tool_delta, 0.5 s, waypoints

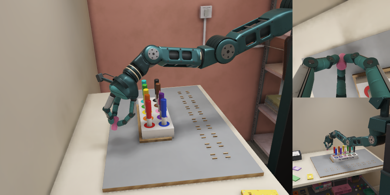R -127 383 678, -36 93 -12, 65 34 68, 14, tips 0 -13 151, 13 7 152, -15 9 152. Camera 498, -2 41 91, 100 6 0

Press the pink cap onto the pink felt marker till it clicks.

R509482451500500500498t500520489i470485478m532483476
